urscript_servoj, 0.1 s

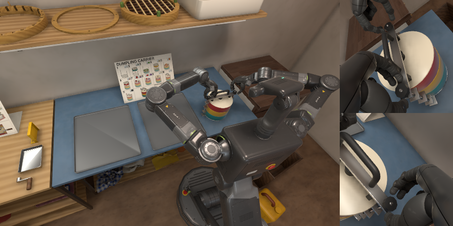R joints 127 63 -114 126 79 -60 48, 434 -212 203, 0 0 -100, 94 33 0, 31, tips 14 23 125, 24 69 125, 6 69 125, -10 41 62, -22 40 56. L joints 107 31 -95 102 109 -54 -13, 434 -10 204, 0 1 -100, -16 99 1, 31, tips 14 -24 124, 24 -70 125, 6 -70 125, -10 -40 63, -21 -40 57. Torso joints 270. Base. Camera -223 500 985, 58 -22 -78, -30 -95 5
servoj([2.2201, 1.1053, -1.9971, 2.2009, 1.3732, -1.0420, 0.8364]) # right
rq_move(173) # right
set_thumb([0.014, 0.023, 0.125]) # right
set_index([0.024, 0.069, 0.125]) # right
set_middle([0.006, 0.069, 0.125]) # right
set_ring([-0.010, 0.041, 0.062]) # right
set_little([-0.022, 0.040, 0.056]) # right
servoj([1.8749, 0.5355, -1.6570, 1.7763, 1.9100, -0.9397, -0.2219]) # left
rq_move(173) # left
set_thumb([0.014, -0.024, 0.124]) # left
set_index([0.024, -0.070, 0.125]) # left
set_middle([0.006, -0.070, 0.125]) # left
set_ring([-0.010, -0.040, 0.063]) # left
set_little([-0.021, -0.040, 0.057]) # left
set_torso([0.270])
set_base([0.000, 0.000, 0.0000])

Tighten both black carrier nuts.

servoj([2.1573, 1.1529, -1.9565, 2.0864, 1.6781, -0.9201, 0.2082]) # right
rq_move(174) # right
set_thumb([0.015, 0.023, 0.125]) # right
set_ring([-0.010, 0.040, 0.064]) # right
set_little([-0.021, 0.039, 0.058]) # right
servoj([2.0307, 0.5347, -1.8223, 1.9197, 1.6428, -0.8126, 0.4012]) # left
set_thumb([0.015, -0.024, 0.124]) # left
set_index([0.024, -0.069, 0.125]) # left
set_ring([-0.010, -0.040, 0.065]) # left
set_little([-0.022, -0.040, 0.058]) # left
set_base([0.000, 0.000, 0.0001])
